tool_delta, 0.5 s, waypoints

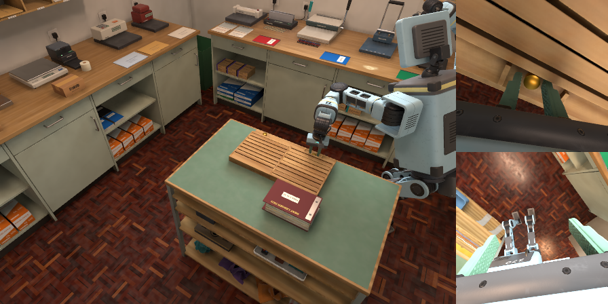R 1069 731 1653, 0 100 0, 90 0 44, 110. L 472 1142 1184, 0 100 -1, -95 0 31, 32. Base. Camera 1166, 0 69 72, 100 0 0

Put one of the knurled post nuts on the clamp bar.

R500500500500500500500 L500500500500500501484 B500500500
